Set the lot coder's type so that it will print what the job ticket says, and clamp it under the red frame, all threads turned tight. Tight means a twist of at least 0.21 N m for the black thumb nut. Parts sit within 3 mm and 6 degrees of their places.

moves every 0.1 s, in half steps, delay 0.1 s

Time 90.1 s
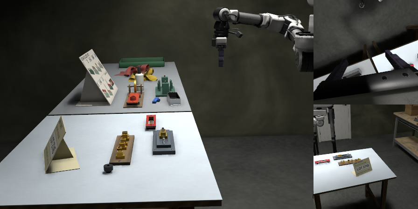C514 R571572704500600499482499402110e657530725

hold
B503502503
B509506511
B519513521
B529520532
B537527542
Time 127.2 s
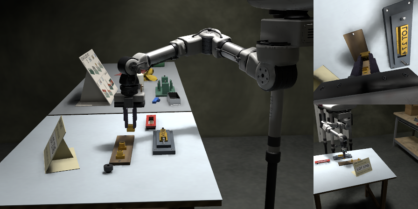C514 R474612592499600500600501496019e551536636

R604498453499494498500
R603502454499494498500
R594506459
R568520470499496498500
R539530482
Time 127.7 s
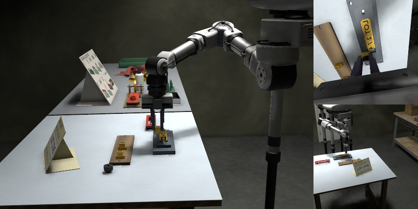C514 R498613581499600500600501500019e563531640

R517528493
R505520496
R500510500
hold
hold
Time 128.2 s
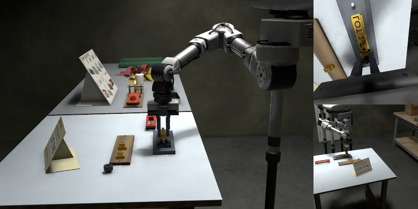C514 R500618580500600499600500501019e562533641

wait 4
R501500504
R500502507
R500504507
R500504503
R500506500
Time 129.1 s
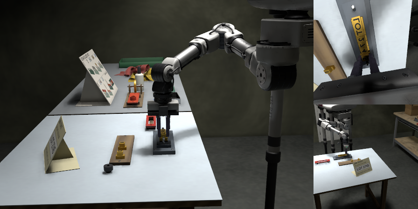C514 R500618582500600499600500501019e563533641

R500508500
R500510500
R500512500
R500512500
R500510500
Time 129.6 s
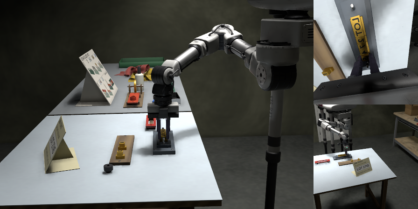C514 R500621582500600499600500501019e562534641

hold
hold
R500500500500500500516
hold
hold
hold
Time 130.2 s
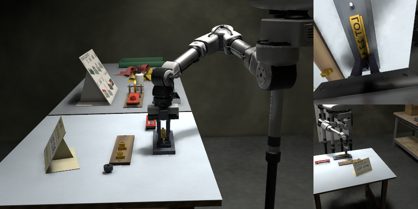C514 R500622582500600499600500501032e562535641

hold
hold
R500492500
R498482501500500500527
R499468508
R497462520e520488503
